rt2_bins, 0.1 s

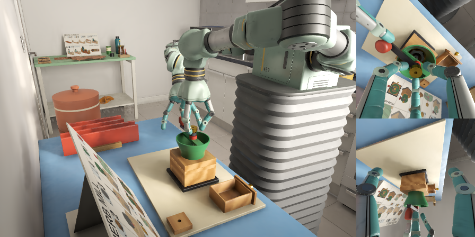R 457 -38 138, 12 56 -82, -76 58 29, 142, tips 0 -82 147, 71 41 147, -71 41 146. L 489 114 191, 0 0 -100, -96 27 0, 36, tips 0 26 147, 23 -13 147, -22 -13 146. Base. Camera 794 777 513, -33 -86 -38, -93 36 0

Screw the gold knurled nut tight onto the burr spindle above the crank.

0 128 128 128 128 128 128 0 128 128 128 128 128 128 128 128 128 128 128 128 128 128 156 189 128 128 128 128 128 128 128 128 128 128 128 128
